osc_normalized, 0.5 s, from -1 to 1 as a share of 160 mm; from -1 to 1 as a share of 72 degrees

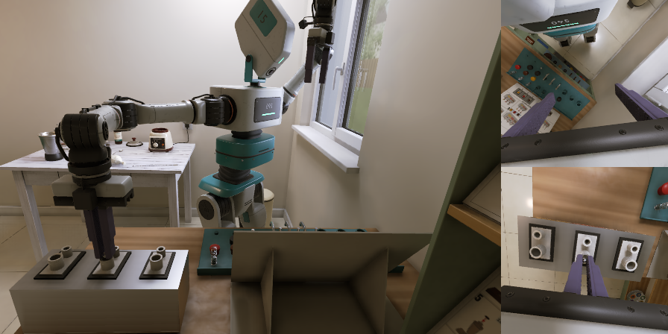R 215 -733 175, 0 1 -100, 77 63 1, 10. L 320 40 546, 0 0 -100, 0 100 0, 128. Base. Camera 720 -933 539, -54 78 -33, 81 59 5

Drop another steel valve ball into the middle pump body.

[-0.001, 0.000, -0.006, 0.000, 0.000, 0.000, 0.50, 0.000, 0.000, 0.000, 0.000, 0.000, 0.000, -1.00, 0.000, 0.000, 0.000]
